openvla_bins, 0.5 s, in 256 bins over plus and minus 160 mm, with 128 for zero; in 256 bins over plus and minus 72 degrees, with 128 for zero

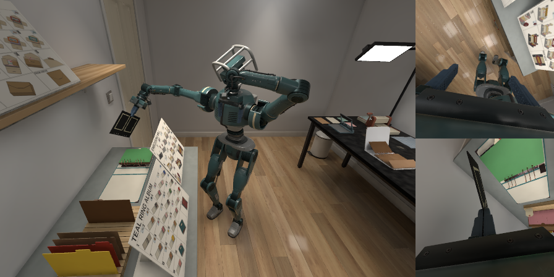R -527 -165 1296, -49 87 -2, 85 47 -23, 0. L 112 -110 960, -2 87 50, -75 -34 57, 110. Base. Camera 1649, 2 -87 -50

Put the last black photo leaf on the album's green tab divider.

133 161 142 84 166 101 0 128 128 128 128 128 128 255 128 128 128
